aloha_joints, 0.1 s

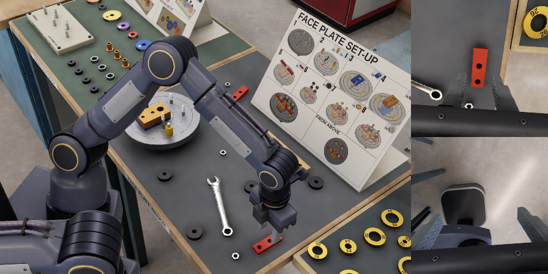R joints -5 8 16 86 -21 94 21, 399 -199 310, 0 0 -100, 0 -100 0, 110. L joints 1 39 3 84 -26 60 70, 537 227 60, 0 0 -100, 82 -58 0, 38. Torso joints 507. Base. Camera 650 -456 1046, -26 66 -70, 93 36 -1
[0.024, 0.683, 0.057, 1.470, -0.453, 1.040, 1.216, 0.34, -0.089, 0.138, 0.285, 1.497, -0.364, 1.641, 0.373, 1.00, 0.507, 0.000, 0.000, 0.000]

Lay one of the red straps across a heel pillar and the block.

[0.025, 0.689, 0.055, 1.473, -0.455, 1.030, 1.218, 0.34, -0.089, 0.138, 0.285, 1.496, -0.364, 1.641, 0.373, 1.00, 0.507, 0.000, 0.000, -0.001]
